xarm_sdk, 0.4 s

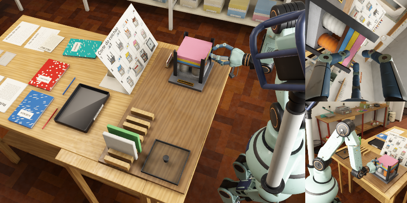R 418 -189 199, 97 18 -16, 16 5 99, 35, tips 0 -26 147, 22 13 146, -22 13 146. Base. Camera -40 807 1257, 40 -44 -80, -79 -61 -6
arm.set_servo_cartesian([417.5, -189.4, 198.6, 99.4, 1.0, 100.4])
arm.set_gripper_position(208)
arm.move_thumb(0.0, -25.9, 146.6)
arm.move_index(21.6, 12.7, 146.4)
arm.move_middle(-21.8, 12.8, 146.4)
base.move(0.0, 0.0, 0.0)

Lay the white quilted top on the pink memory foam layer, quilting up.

arm.set_servo_cartesian([389.5, -152.6, 167.5, 97.6, -8.8, 108.4])
arm.set_gripper_position(205)
arm.move_thumb(0.0, -24.9, 146.7)
arm.move_index(21.8, 12.7, 146.5)
arm.move_middle(-22.2, 12.5, 146.3)
base.move(-0.2, -0.1, 0.0)
